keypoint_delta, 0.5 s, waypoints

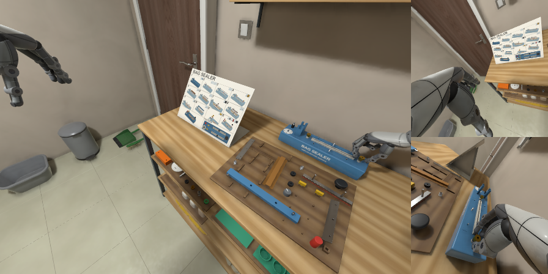R 633 480 443, -1 100 4, -51 -4 86, 20, tips 16 32 134, 26 69 136, 7 69 135, -11 43 71. L -374 154 357, 0 100 0, -6 0 -100, 104, tips 9 10 133, 25 -112 135, 6 -113 135, -11 -113 131. Base. Camera 568, 0 65 76, 100 0 0

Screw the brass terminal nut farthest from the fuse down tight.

R504500501502501511485501483t500500500i500500500m500501500r500500500 L500500500 B500500500
